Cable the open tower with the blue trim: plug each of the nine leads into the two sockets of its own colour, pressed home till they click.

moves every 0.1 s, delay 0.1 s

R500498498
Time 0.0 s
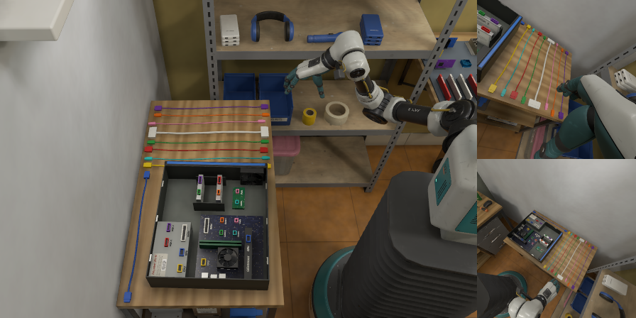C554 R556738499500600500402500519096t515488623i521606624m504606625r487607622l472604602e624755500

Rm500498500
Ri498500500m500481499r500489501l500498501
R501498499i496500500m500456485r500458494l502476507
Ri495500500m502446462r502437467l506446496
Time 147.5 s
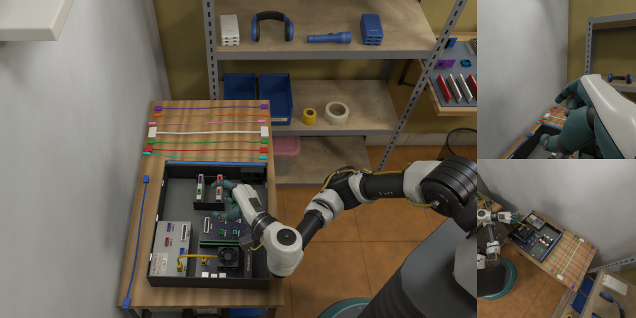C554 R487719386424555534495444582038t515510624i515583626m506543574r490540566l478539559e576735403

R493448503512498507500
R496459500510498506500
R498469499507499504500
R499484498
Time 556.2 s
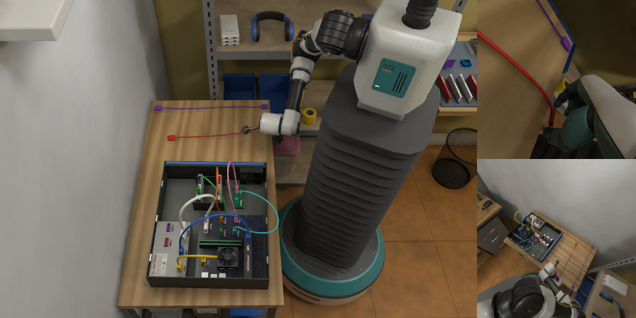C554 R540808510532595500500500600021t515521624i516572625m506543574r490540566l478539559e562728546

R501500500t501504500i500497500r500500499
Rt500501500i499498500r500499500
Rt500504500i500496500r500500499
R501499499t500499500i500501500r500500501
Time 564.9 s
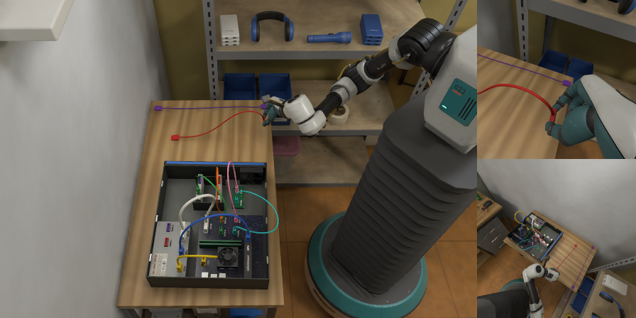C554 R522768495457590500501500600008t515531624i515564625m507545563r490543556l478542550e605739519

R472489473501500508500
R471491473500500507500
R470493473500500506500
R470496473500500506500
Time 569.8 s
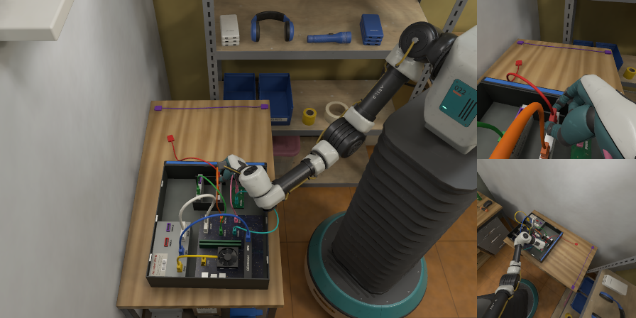C554 R485778442444582506509498600008t516531624i515564625m507545563r490543556l478542550e581736449

hold
hold
R501504500
hold
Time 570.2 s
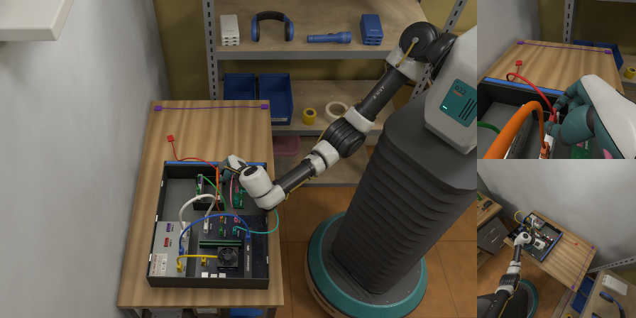C554 R485778442443582506509498600008t516531624i515564625m507545563r490543556l478542550e581736449

hold
R502506500t501523492i504475491l500500501
R502508500501500499500t503535484i507465482
R502510499t503537483i507463481
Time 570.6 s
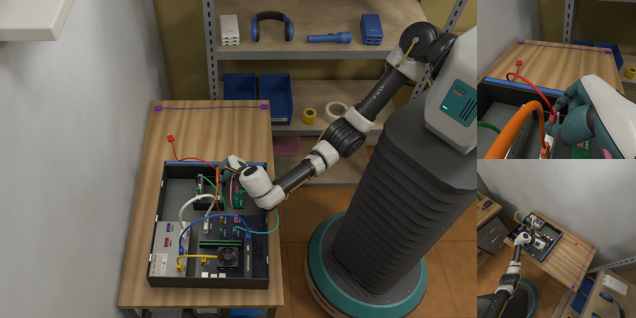C554 R485778442443582506509498600008t517531624i515564625m507545563r490543556l478542551e581736449

R502512499501500499500i508463481
R502513499501500499500t503537482
R502513499
R502513499
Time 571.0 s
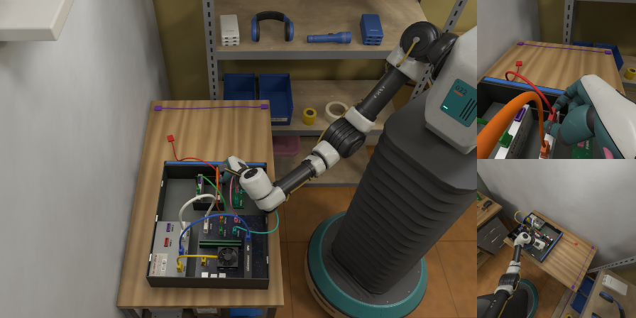C554 R485779442443581508509497600007t518532624i515563625m507545563r490543556l478542551e581735448

hold
hold
R502514500
R503515500
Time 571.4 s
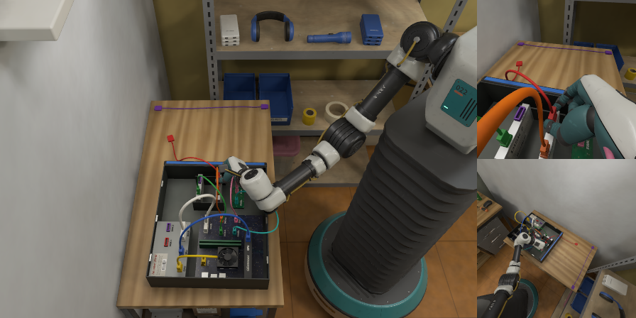C554 R485779442442581508509496600007t519533623i515565625m507545563r490543556l478542551e581735448

R503517499
R502516499
R503516499
R503517500
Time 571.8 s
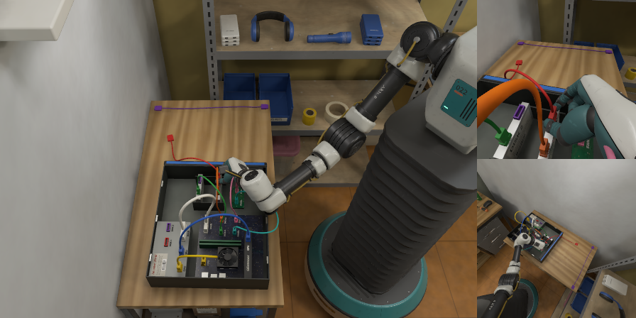C554 R486780442442581508509496600006t519533623i515565625m507545563r490543556l478542551e581735448

R503517500499501497500
hold
hold
hold
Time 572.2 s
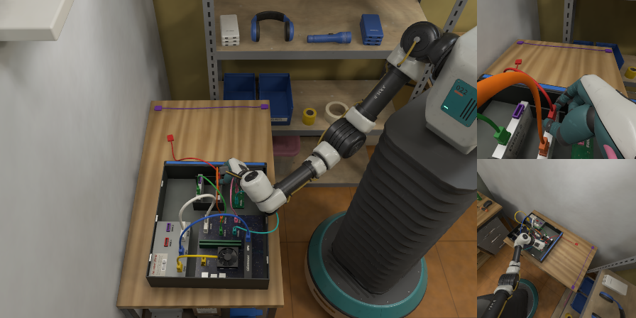C554 R486781441442581508509496600006t520533623i515565625m507545563r490543556l478542551e581735448

R502510500
R502506500
R502503500
R502501500t500534484
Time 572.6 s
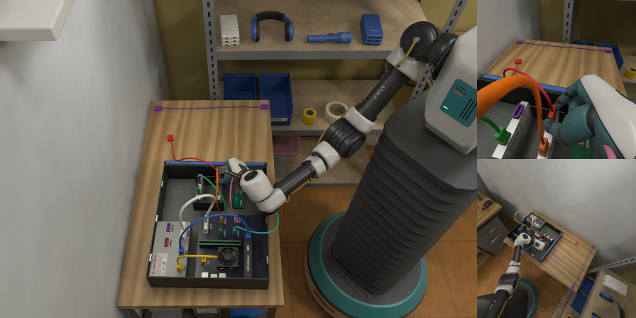C554 R486781442443582508509496600007t520533623i515565625m507545563r490543556l478542551e581735448

R503501500t499525490i505471488m500500502r500499502l501499501
Rt497506498i502489497m500499504r500499503l501499503
Rt496493501i500503500m500499509r500498508l500498504
Rt495491501i498505500m500501507
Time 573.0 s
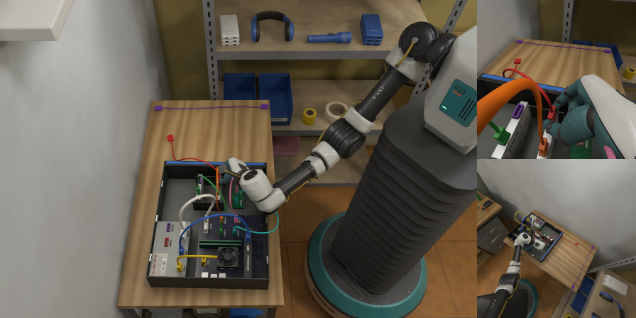C554 R486781442444582508509497600008t519532624i516565626m507544566r490542559l478541553e581735448

Rt495491501i498505500m500500504r500499505
Rt498495500i499503500m500500502l501500502
Rt500499500i500501500m500500502r500500502
R501497500t501501500i501499500
